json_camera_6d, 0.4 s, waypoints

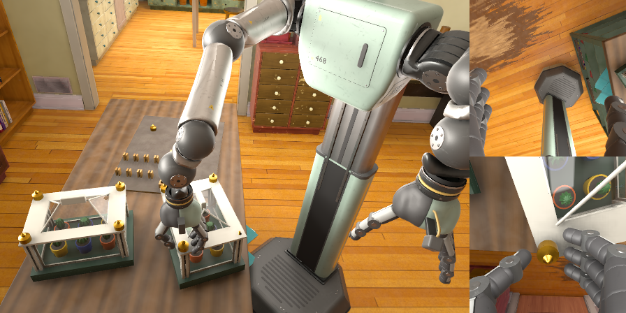R -127 210 818, -4 79 61, 98 -8 17, 36, tips 0 -28 145, 23 26 147, 0 26 147, -23 26 146. L 291 162 588, -6 78 62, -91 -30 29, 126, tips 0 76 145, 23 -74 147, 0 -74 147, -23 -74 147. Base. Camera 847, 6 -79 -61
{"right": {"position": [-0.127, 0.210, 0.818], "rotation": [-0.181, -0.610, 0.771, 0.982, -0.077, 0.170], "gripper": 0.036, "thumb": [0.000, -0.028, 0.145], "index": [0.023, 0.026, 0.147], "middle": [0.000, 0.026, 0.147], "ring": [-0.023, 0.026, 0.146]}, "left": {"position": [0.291, 0.162, 0.588], "rotation": [-0.412, 0.544, -0.731, -0.909, -0.297, 0.291], "gripper": 0.126, "thumb": [0.000, 0.076, 0.145], "index": [0.023, -0.074, 0.147], "middle": [0.000, -0.074, 0.147], "ring": [-0.023, -0.074, 0.147]}, "base": [0.000, 0.000, 0.000]}

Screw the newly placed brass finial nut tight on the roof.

{"right": {"position": [-0.126, 0.213, 0.819], "rotation": [-0.861, -0.350, 0.368, 0.506, -0.518, 0.690], "gripper": 0.036, "thumb": [0.000, -0.028, 0.145], "index": [0.023, 0.025, 0.147], "middle": [0.000, 0.026, 0.146], "ring": [-0.023, 0.025, 0.147]}, "left": {"position": [0.291, 0.162, 0.588], "rotation": [-0.412, 0.544, -0.731, -0.909, -0.297, 0.292], "gripper": 0.126, "thumb": [0.000, 0.076, 0.145], "index": [0.023, -0.074, 0.147], "middle": [0.000, -0.074, 0.147], "ring": [-0.023, -0.074, 0.147]}, "base": [0.000, 0.000, 0.000]}
